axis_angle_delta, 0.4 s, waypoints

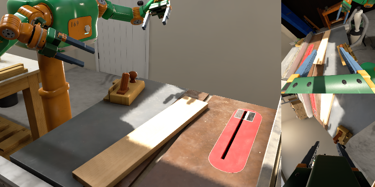R 330 -191 213, 47 73 -49, -68 -6 -74, 60. L 390 153 269, 26 -87 -43, -95 -13 -30, 80. Camera 897 -774 465, -47 77 -43, 85 53 0

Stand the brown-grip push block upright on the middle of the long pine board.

right position: 0.9 5.5 -2.9; rotation: -0.58 -0.46 0.68 26.8
left position: 0.0 0.0 0.0; rotation: -0.53 -0.74 -0.42 0.1
